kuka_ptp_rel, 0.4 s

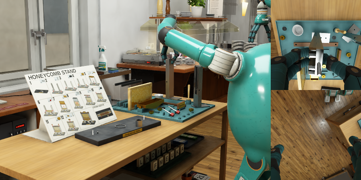R joints 148 84 -105 92 -55 109 126, 399 -324 376, 0 -1 -100, 0 100 -1, 126, tips 0 -75 146, 12 74 147, -12 74 147. L joints 113 51 -76 63 -76 103 -114, 573 190 253, 1 -1 -100, -89 -46 0, 18, tips 0 17 144, 12 -18 146, -12 -18 146. Torso joints 469. Base. Camera -1186 1211 480, 89 -41 -19, -41 -91 0

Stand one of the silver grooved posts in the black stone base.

R: PTP_REL {A1 -0.04, A2 0.01, A3 -0.01, A4 -0.04, A5 -0.02, A6 -0.01, A7 -0.06}
L: PTP_REL {A1 -0.98, A2 10.31, A3 2.04, A4 14.06, A5 2.49, A6 0.92, A7 4.44}
L: GRIP(3.1)
